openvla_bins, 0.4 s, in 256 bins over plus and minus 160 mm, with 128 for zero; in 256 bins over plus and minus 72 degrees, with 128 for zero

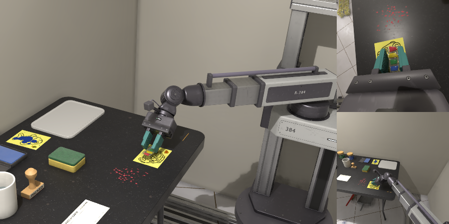R -58 108 1387, -38 86 -34, -90 -26 36, 26. Base. Camera 775, 7 -88 -46

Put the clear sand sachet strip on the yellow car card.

127 135 130 133 130 126 0 128 128 128
